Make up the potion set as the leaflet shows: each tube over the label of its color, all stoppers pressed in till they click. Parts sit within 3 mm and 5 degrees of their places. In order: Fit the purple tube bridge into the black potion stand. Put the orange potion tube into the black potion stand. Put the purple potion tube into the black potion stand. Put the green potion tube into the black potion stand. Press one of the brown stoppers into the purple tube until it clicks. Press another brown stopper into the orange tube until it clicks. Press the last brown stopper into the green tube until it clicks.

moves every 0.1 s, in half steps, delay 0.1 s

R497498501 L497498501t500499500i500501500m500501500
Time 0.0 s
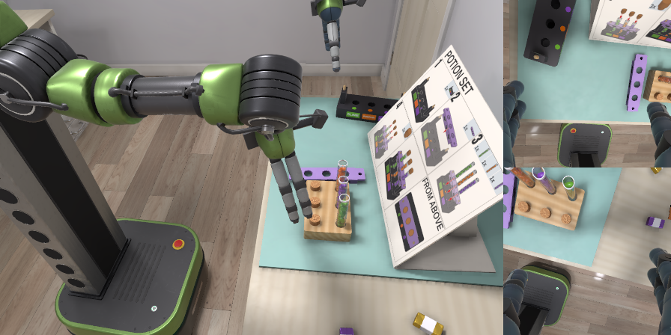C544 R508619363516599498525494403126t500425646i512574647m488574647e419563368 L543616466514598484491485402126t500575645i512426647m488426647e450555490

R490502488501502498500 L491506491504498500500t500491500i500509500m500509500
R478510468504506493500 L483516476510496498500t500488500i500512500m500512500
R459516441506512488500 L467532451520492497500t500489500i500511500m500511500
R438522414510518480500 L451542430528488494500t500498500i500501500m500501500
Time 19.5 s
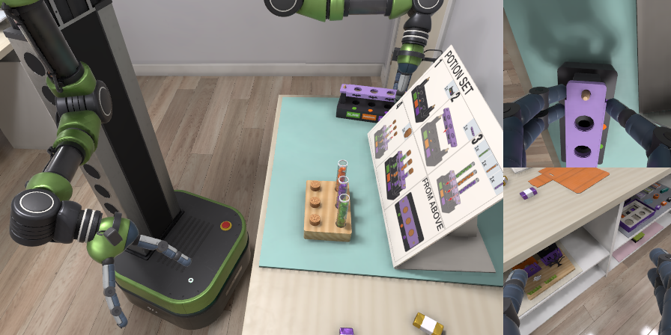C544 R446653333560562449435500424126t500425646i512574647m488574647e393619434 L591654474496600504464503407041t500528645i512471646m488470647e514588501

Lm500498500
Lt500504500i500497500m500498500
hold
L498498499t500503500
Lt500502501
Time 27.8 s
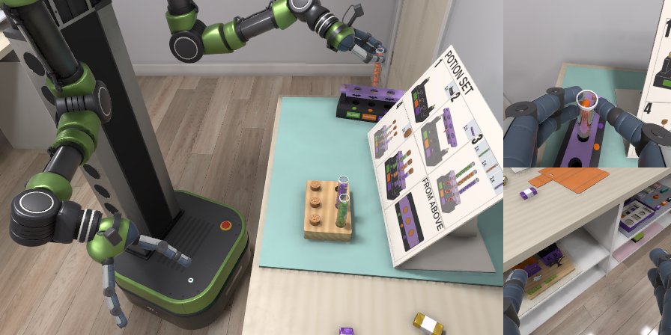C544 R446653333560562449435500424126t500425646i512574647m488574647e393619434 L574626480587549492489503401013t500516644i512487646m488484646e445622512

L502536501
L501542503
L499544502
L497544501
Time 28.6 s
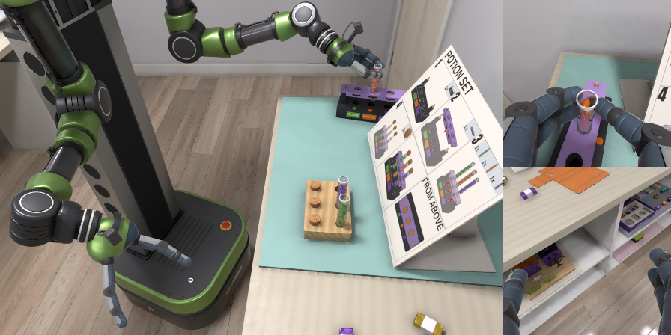C544 R446653333560562449435500424126t500425646i512574647m488574647e393619434 L575638480586551492489502401013t500515644i512487646m488484646e444622512

L497542501t500491497i500508497m500510496
L497538501
L497526501
hold
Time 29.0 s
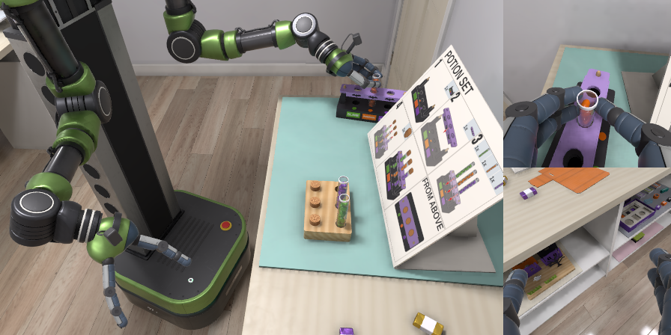C544 R446653333560562449435500424126t500425646i512574647m488574647e393619434 L575646480586551492489503401013t500516645i512487646m488484646e443622512

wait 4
Lt500493498i500506498m500508498
Lt500498499i500502499m500503499
Lt500501500i500499500m500499500
Lt500502500i500498500m500498500
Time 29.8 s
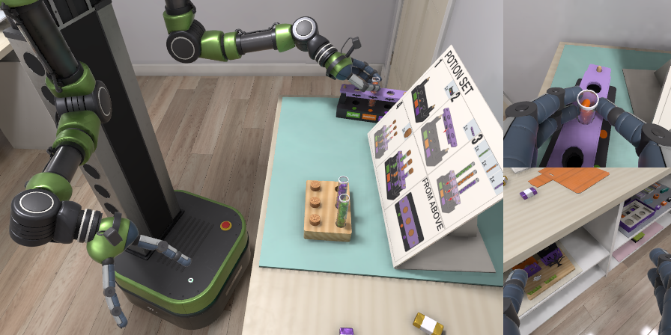C544 R446653333560562449435500424126t500425646i512574647m488574647e393619434 L575647480586551492489502401015t500517645i512487646m488484646e443622512

Lt500502500i500498500m500498500
hold
Lt500503500i500497500m500496500
Lt500503500i500494500
Lt500503500i500494500
hold
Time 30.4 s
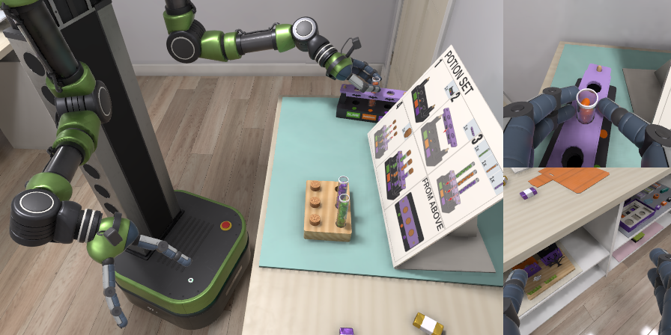C544 R446653333560562449435500424126t500425646i512574647m488574647e393619434 L575648480586551492489502401022t500521645i512483646m488480646e443622512

L497494501t500505500i500495500m500496500
L490478502
L480458499
L461438484500506500500
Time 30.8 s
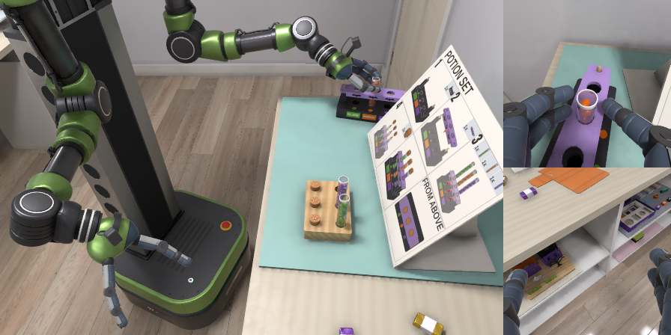C544 R446653333560562449435500424126t500425646i512574647m488574647e393619434 L575647480586551492489502401032t500525645i512477646m488476646e443622512

L443430466498512499500
L427438440498522499500
L419452420498528499500
L420468403496532498500
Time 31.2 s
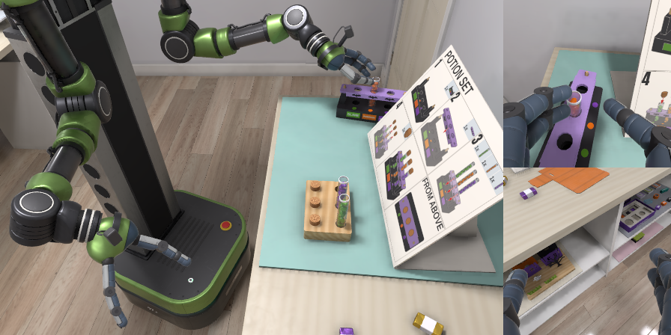C544 R446653333560562449435500424126t500425646i512574647m488574647e393619434 L567637475585551487484502401034t500526645i512476646m488475646e438622513

L425478392496534498500
L436488384496536498500
L443496379497536496500
L451502376497536496500
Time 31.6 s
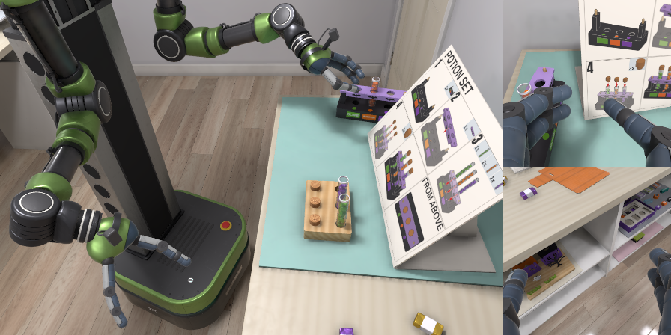C544 R446653333560562449435500424126t500425646i512574647m488574647e393619434 L555633458582550472467501406034t500526645i512476646m488475646e434622515

L455506373496536498500
L460508372496536498500
L461510370496534498500
L463512371496534498500
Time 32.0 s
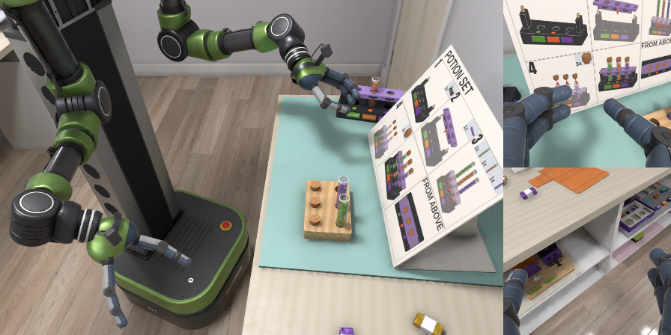C544 R446653333560562449435500424126t500425646i512574647m488574647e393619434 L548634437576548456449501414034t500526645i512475646m488475646e438622514

L463512371496534498500
L463512371496536498500
L464510373496536498500
L466510382498532499500
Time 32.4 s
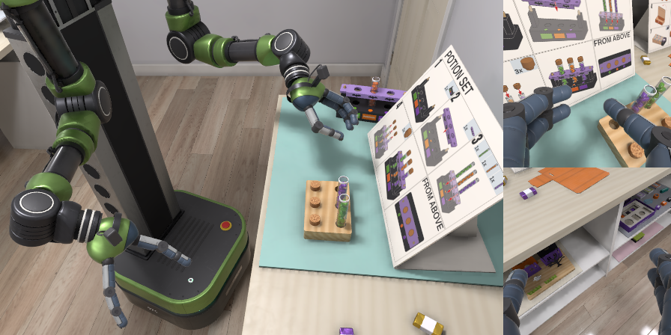C544 R446653333560562449435500424126t500425646i512574647m488574647e393619434 L542636415567546442434500425034t500526645i512475646m488475646e446622510

L470508392498528499500
L472506409498524499500
L479504426498520499500
L485502454498514499500
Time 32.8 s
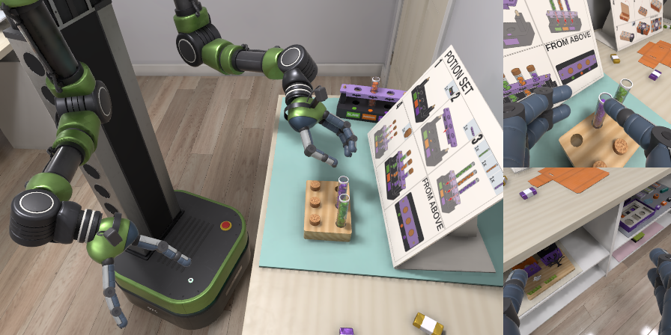C544 R446653333560562449435500424126t500425646i512574647m488574647e393619434 L537637397557545431423500437034t500526645i512475646m488475646e454621503

L492500476
hold
hold
hold
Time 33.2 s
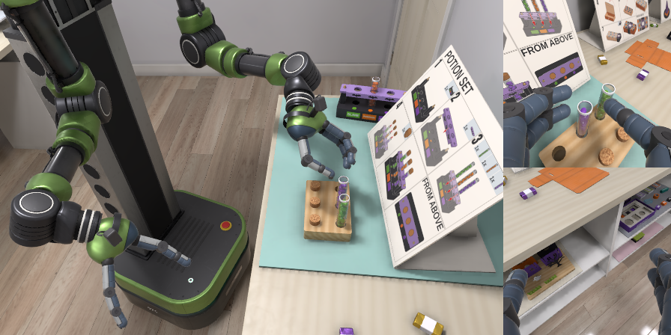C544 R446653333560562449435500424126t500425646i512574647m488574647e393619434 L536638390553544427419500441034t500526645i512475646m488475646e457620499

hold
hold
L498500504
L500500504
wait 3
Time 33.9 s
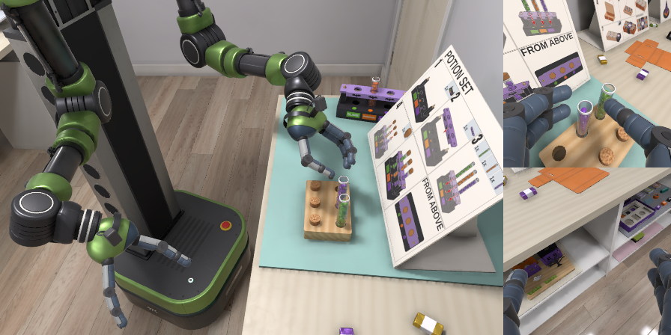C544 R446653333560562449435500424126t500425646i512574647m488574647e393619434 L536638391552544427419500441034t500526645i512475646m488475646e457620499

L503512499
L505528494
L507540490
L508542488t500497500i500502500m500502500
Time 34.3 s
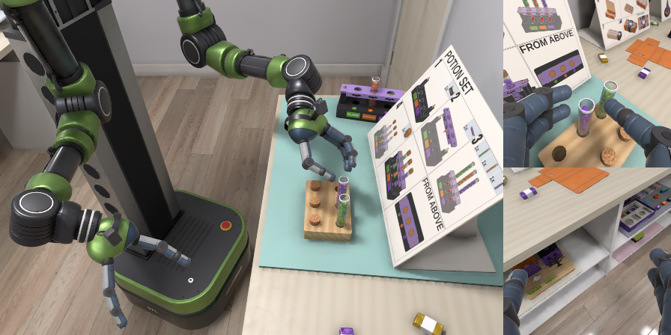C544 R446653333560562449435500424126t500425646i512574647m488574647e393619434 L537641390552544427419500441034t500526645i512475646m488475646e457620499

L507540490t500498500
L506536492m500502500
L503526495t500497500i500502500m500503500
Lt500499500i500500501m500501500
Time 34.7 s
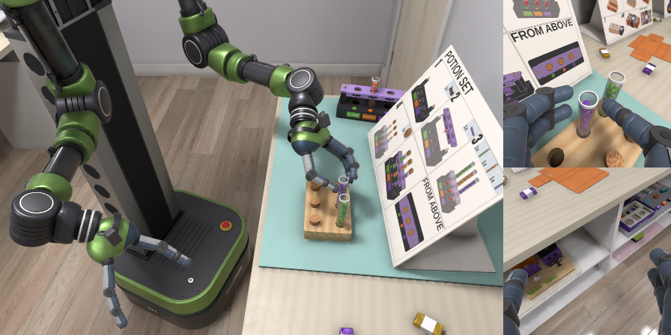C544 R446653333560562449435500424126t500425646i512574647m488574647e393619434 L538647388552544427419500441030t500524645i512477646m488477646e459619498

L500504500t500497499i500503499m500503499
Lt500497500i500504500m500504500
Lt500497501i500505500
Lt500497501m500504501
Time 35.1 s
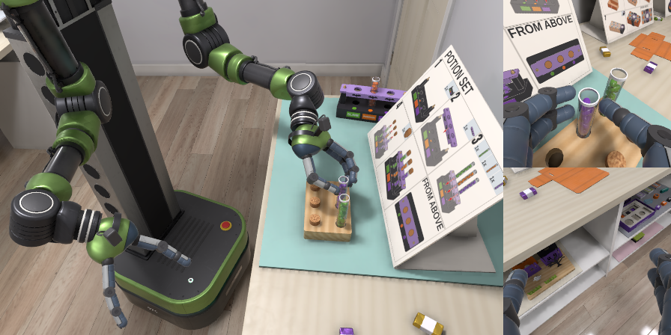C544 R446653333560562449435500424126t500425646i512574647m488574647e393619434 L538649388552544427419500441024t500521645i512480646m488480646e459619497

Lt500496500i500504500m500504500
Lt500499500i500501500m500501500
Lt500496499i500503499m500503499
Lt500492497i500506498m500506498
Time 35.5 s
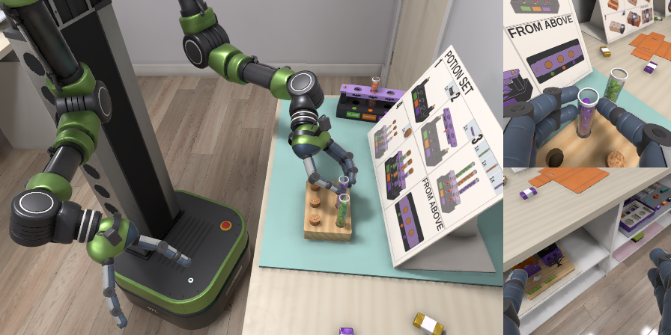C544 R446653333560562449435500424126t500425646i512574647m488574647e393619434 L538649388552544427419500441018t500518645i512484646m488483647e459619497

Lt500489495i500508497m500509496
Lt500490496
Li500507498m500510497
hold
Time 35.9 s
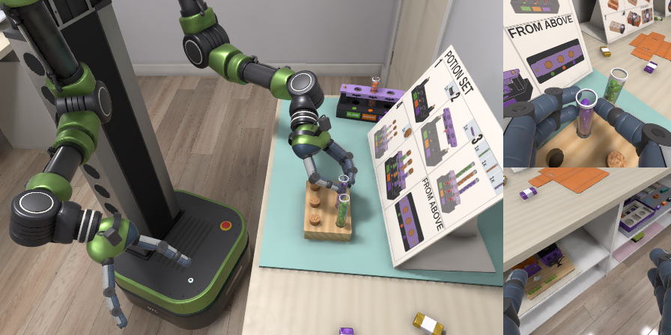C544 R446653333560562449435500424126t500425646i512574647m488574647e393619434 L538649388552544427419500441013t500515644i512486646m488484646e459619497

hold
L499474502
L499450502
L501422507500498500500
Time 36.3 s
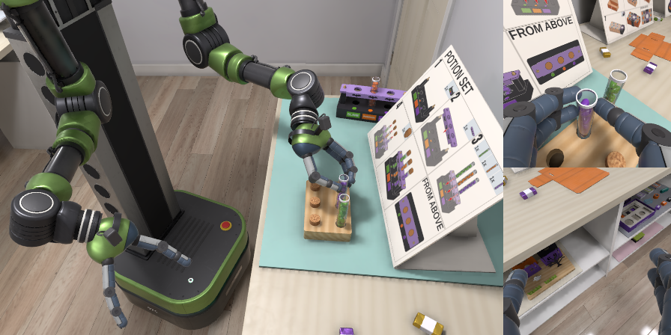C544 R446653333560562449435500424126t500425646i512574647m488574647e393619434 L538647388552544427419500441013t500515644i512486646m488484646e459619497

L506412519500496500500
L518422552500488500500
L532442586502478501500
L543464614502470501500
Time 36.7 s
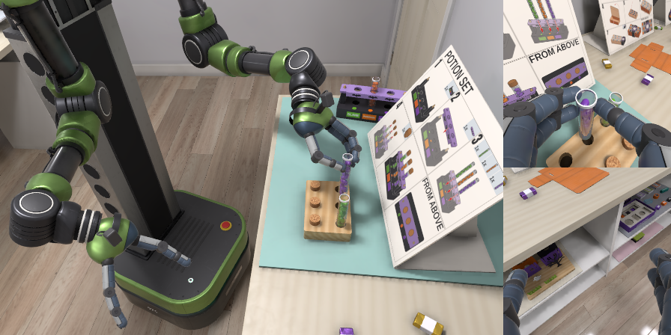C544 R446653333560562449435500424126t500425646i512574647m488574647e393619434 L540634392555545429421500439013t500515644i512486646m488484646e459619498

L548476630502466501500
L551484637502464501500
L552488639502464501500
L553488637503464499500
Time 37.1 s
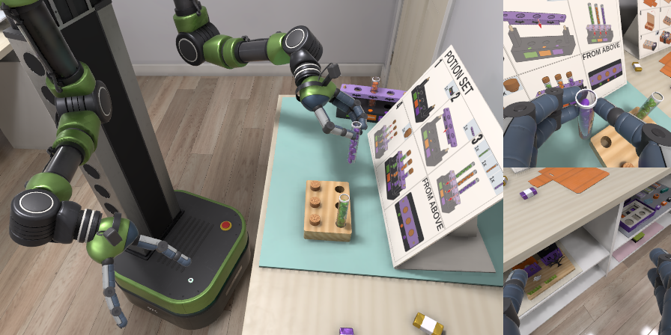C544 R446653333560562449435500424126t500425646i512574647m488574647e393619434 L548630413566546441433500425013t500515644i512486646m488484646e453621505

L553490637503464499500
L555490638503464499500
L556490637502462501500
L561488635502462501500t500492498i500508497m500510496
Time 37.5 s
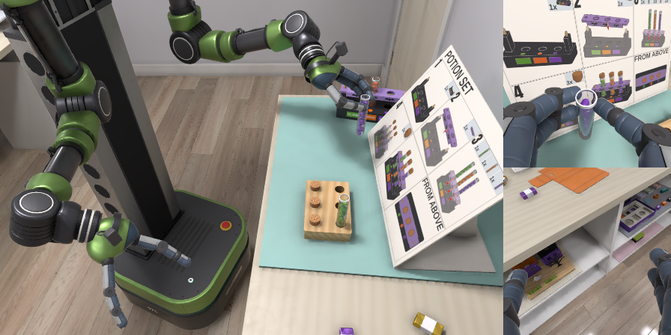C544 R446653333560562449435500424126t500425646i512574647m488574647e393619434 L557629436576547456449501414013t500515644i512486646m488484646e447622510

L565490632502462501500
L574490628503462499500
L581490623503462499500
L588490613503464499500
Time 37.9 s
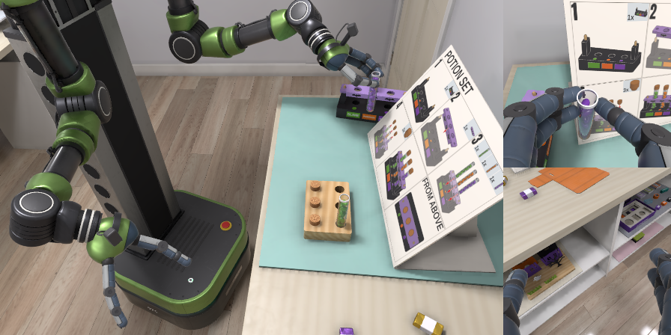C544 R446653333560562449435500424126t500425646i512574647m488574647e393619434 L568628457583548472468501405013t500516645i512486646m488485646e446622511

L590490600502466501500
L579490579502472501500
L562492559502478501500
L535494536
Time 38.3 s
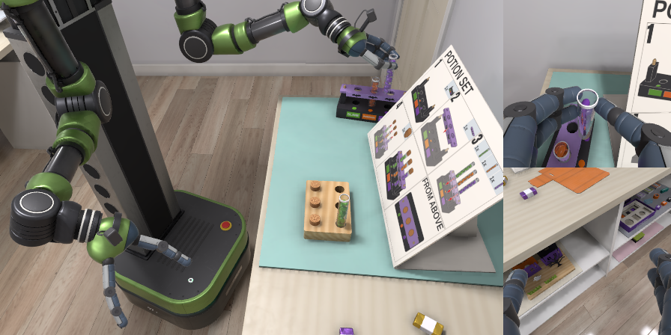C544 R446653333560562449435500424126t500425646i512574647m488574647e393619434 L582626473587548488485502401013t500516645i512487646m488485646e453621511

L518496518
hold
hold
hold
hold
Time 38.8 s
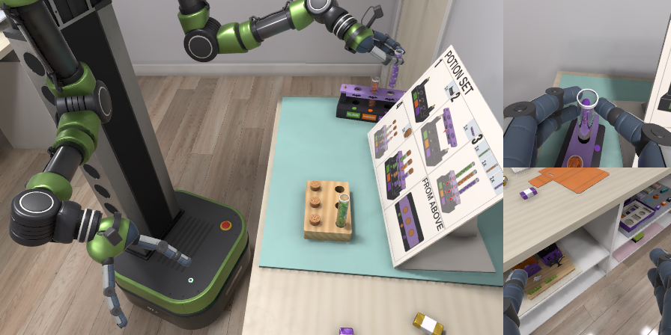C544 R446653333560562449435500424126t500425646i512574647m488574647e393619434 L586626476587548492489503401013t500516645i512487646m488485646e456621510

L497498501
hold
L496496500
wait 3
L497512501
L497526501
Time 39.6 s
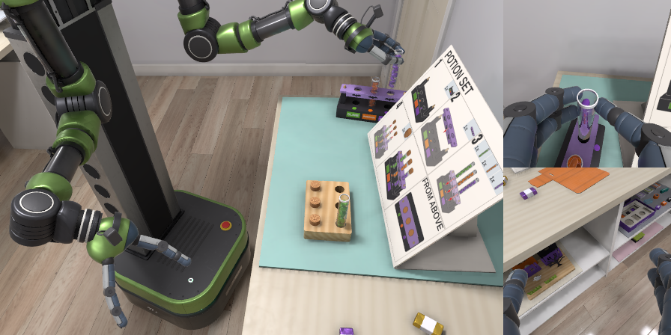C544 R446653333560562449435500424126t500425646i512574647m488574647e393619434 L585626476587548492489503401013t500516645i512487646m488485646e456621510

L497540501499498497500
L499542502
L497546501
L499544502500500500500
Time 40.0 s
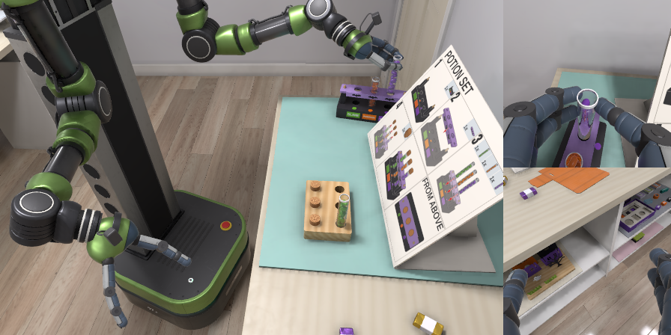C544 R446653333560562449435500424126t500425646i512574647m488574647e393619434 L585631476587548492490503401013t500516645i512487646m488485646e455621511

L497546501
L497544501
L497546501
L497544501
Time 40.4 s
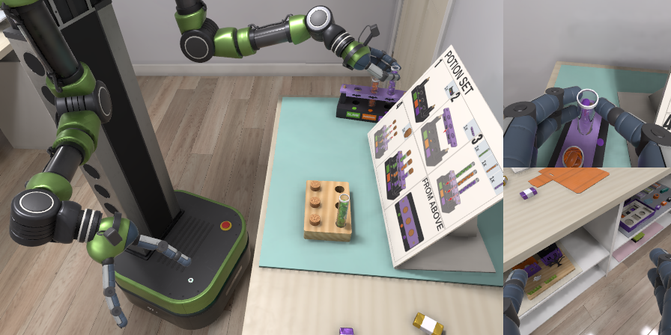C544 R446653333560562449435500424126t500425646i512574647m488574647e393619434 L585639476587548492490503401013t500516645i512487646m488485646e453621511

L497542501
L497538501
L497526501
hold
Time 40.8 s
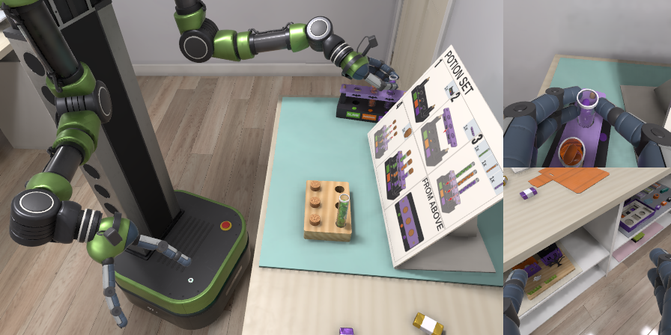C544 R446653333560562449435500424126t500425646i512574647m488574647e393619434 L585646476587548492489503401013t500516645i512487646m488485646e453621511

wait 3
Lt500493498i500505498m500507498
Lt500498499i500502499m500502499
Lt500501500i500499500m500499500
Lt500502500i500498500m500498500
hold
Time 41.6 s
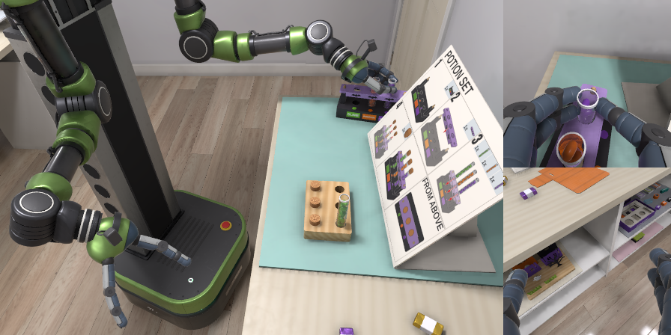C544 R446653333560562449435500424126t500425646i512574647m488574647e393619434 L585648476587548492490503401016t500517645i512485646m488483646e453621511

Li500499500
Lt500503500i500496500m500496500
Lm500497500
Lt500503500i500496500m500497500
Lt500502500i500497500
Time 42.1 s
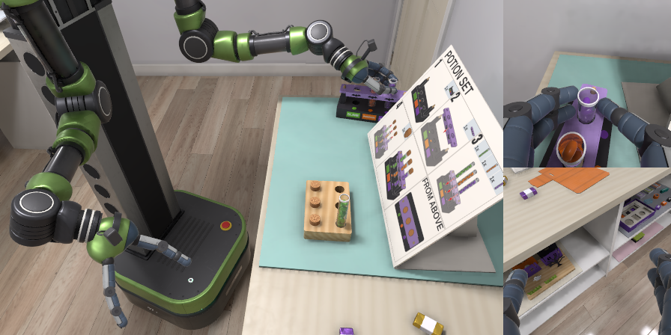C544 R446653333560562449435500424126t500425646i512574647m488574647e393619434 L585648476587548492490503401022t500520645i512482646m488480646e453621511

L497496501t500505500i500495500m500496500
L491478500m500496500
L481458497500502500500i500496501
L466438478500506500500
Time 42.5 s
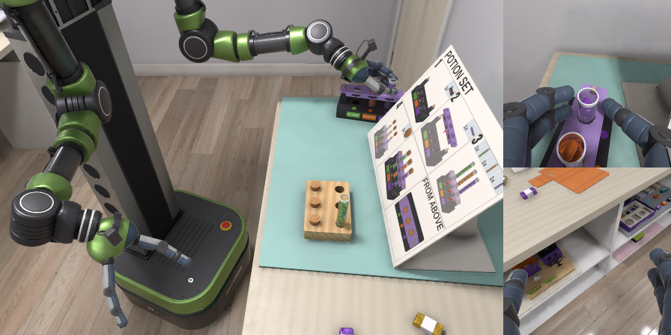C544 R446653333560562449435500424126t500425646i512574647m488574647e393619434 L585647476587548492489503401031t500525645i512477646m488477646e452621511

L453430456500512500500
L446438425498520499500
L442450403498526499500
L440462388498528499500
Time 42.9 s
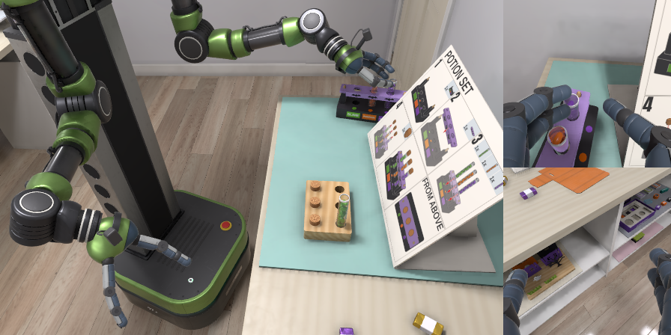C544 R446653333560562449435500424126t500425646i512574647m488574647e393619434 L579637470587548487484502401034t500526645i512475647m488475646e449622511

L439466383498530499500
L437468382498530499500
L437470382496532498500
L438474380496532498500
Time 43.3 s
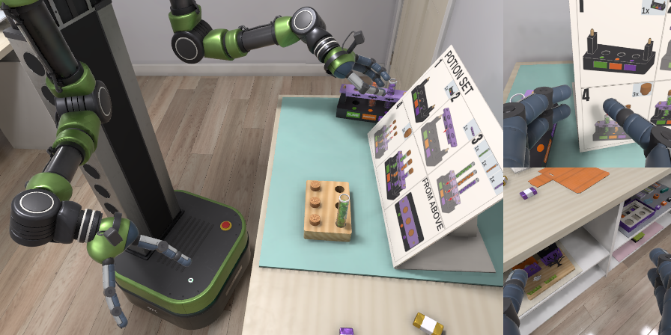C544 R446653333560562449435500424126t500425646i512574647m488574647e393619434 L569632451584548474469502405034t500526645i512475647m488475646e448622511

L438480380496532498500
L438488380498532499500
L438496380498532499500
L439504379498532499500
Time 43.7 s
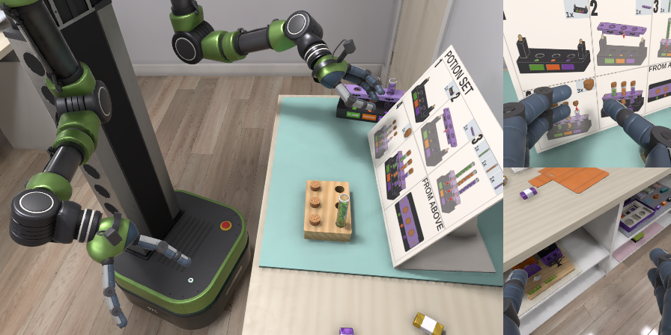C544 R446653333560562449435500424126t500425646i512574647m488574647e393619434 L560628431579546459453501412034t500526645i512475647m488475646e450622509

L439512379498532499500
L438520380498532499500
L440524381498532499500
L440528381496530500500
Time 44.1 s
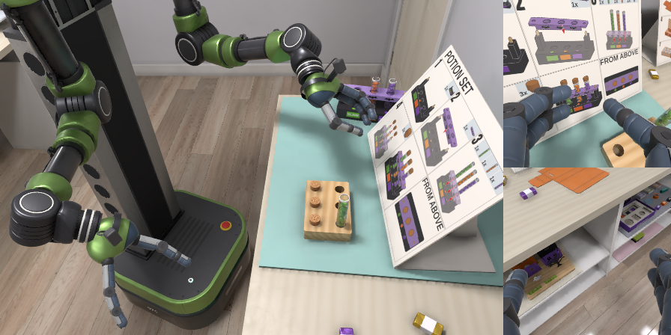C544 R446653333560562449435500424126t500425646i512574647m488574647e393619434 L550630411571546446439501421034t500526645i512475647m488475646e453621505

L440528384496530500500
L440528388497530501500
L446526396498528499500
L454522414498524499500
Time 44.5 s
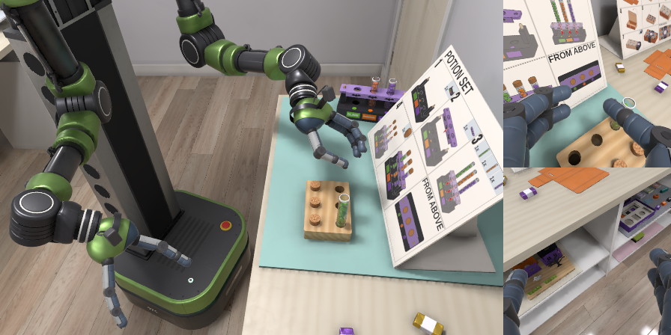C544 R446653333560562449435500424126t500425646i512574647m488574647e393619434 L541634392561544434427500432034t500526645i512475647m488475646e457620499

L466516435498518499500
L477508461
hold
hold
